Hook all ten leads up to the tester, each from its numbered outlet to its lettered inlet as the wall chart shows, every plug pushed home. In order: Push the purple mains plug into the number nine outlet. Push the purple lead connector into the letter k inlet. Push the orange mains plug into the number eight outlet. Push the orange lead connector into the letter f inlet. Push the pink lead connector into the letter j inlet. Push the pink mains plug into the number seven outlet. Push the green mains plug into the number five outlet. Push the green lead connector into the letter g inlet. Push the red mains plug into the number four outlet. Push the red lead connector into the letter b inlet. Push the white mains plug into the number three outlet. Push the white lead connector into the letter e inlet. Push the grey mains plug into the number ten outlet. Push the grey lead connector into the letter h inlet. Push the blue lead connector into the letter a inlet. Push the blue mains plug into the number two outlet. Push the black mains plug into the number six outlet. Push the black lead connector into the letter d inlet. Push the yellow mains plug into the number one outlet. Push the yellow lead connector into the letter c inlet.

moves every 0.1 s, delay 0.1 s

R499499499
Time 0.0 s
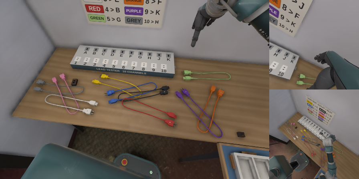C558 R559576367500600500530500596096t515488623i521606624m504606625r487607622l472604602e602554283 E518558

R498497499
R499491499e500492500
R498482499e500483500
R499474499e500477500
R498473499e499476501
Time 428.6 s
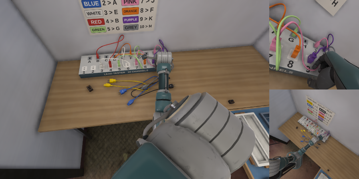C558 R534658401499600508513492599017t515524625i515570626m507544574r490540566l478539560e531631292 E455557

R496499485498492497500i499498500
R496500486498492497500
R496501487499492498500i500496500
R497503489499492499500i501496499
R498506491498493499500i501495499
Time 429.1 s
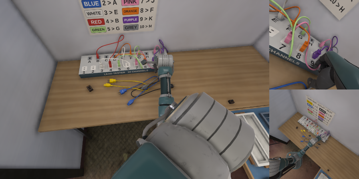C558 R533658394503600507499493600017t515525625i514571626m507544574r490540566l478539560e535632287 E455557

R499506494498495500500
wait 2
R500499499
Ri500500499
Ri500500499
Ri500501500
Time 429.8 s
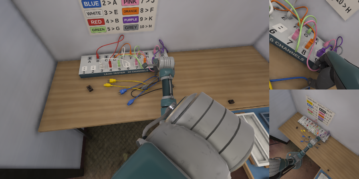C558 R532661392503600504492496600015t515525625i515567625m507544574r490540566l479539560e538632285 E455557

Rt500504500i500499501
R500500499502500500500t500506500i500498501
R500500499505500500500i500497501
R499501499507500500500t500505500i500495500e504502491
R499501500507500500500t500505500i500494500
R499501500507500500500t500505500i500493500e510500491
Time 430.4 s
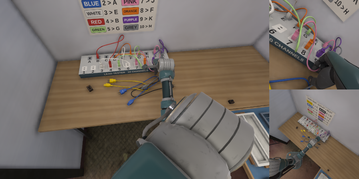C558 R532661392503599510492490599008t515531625i515565626m507544574r490540566l478539560e538633283 E455557

R500501500507500500500t500505500i501494500
R500502500508500501500t500505500i501493500e512499490
R499502500508500501500t500505500i501493500
R499502500508500501500t500505500i501493500e511500491
R498501500508500500500t500505500i501492498
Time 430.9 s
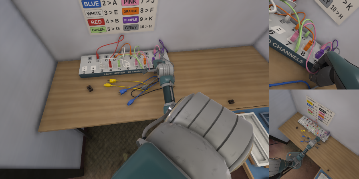C558 R532662393502597523492477597000t515538625i516556626m507544574r490540566l478539560e542633278 E455557

R499501500t500506500i501493498
hold
Rt500506499
R500499499t501509496i501492497l500500499
Rt502518494i503484494m500500497r500500497l501500497
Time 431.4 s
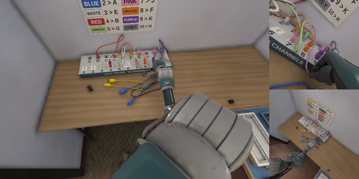C558 R531663394502596529492471595000t514541626i516552626m507544574r490540566l479539560e544633275 E455557

Rt503522492i504480491
Rm500500497r500500497
Rm500500497r500500497l501501497
Rm500500497
R500496499m500500497r500500497
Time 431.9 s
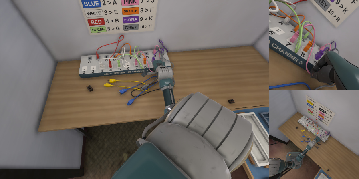C558 R531662394502596529492471595000t511543625i517551625m507544570r490540562l479540555e544633275 E455557

R499486499500499501500m500500497r500501497l500500498
R498476500m500500497l500500498
R497471502500499500500m500500497r500501497l500500498
R496470504500499500500m500500497r500501498l500501498
R496471505499498500500
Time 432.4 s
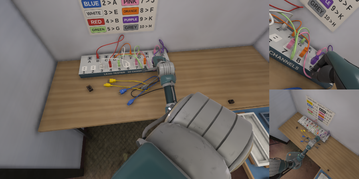C558 R530653395501596529491471595000t511543625i517551625m507544565r490541558l479540552e545633278 E455557

R496472505498498500500m500501498r500501499l500501499
R495472506498497500500t504500499i500499500m500501500r500501500l500500501
R493475506498497500500i500501500m500499504r500500504l500499504
R489479504498497500500t503504498i501496499m500499506r500499506l501499505
R484484502499497500500t502505498m500499506
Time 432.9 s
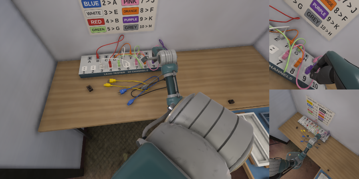C558 R528640398500596526487474596000t513541625i517552626m507544566r490542559l478540554e547630287 E455557

R478491500499496500500t502506498m500500502r500500502
R478496499500496500500t502505498r500500499l500500499
R486498498500497500500r500500499l500500499
hold
hold
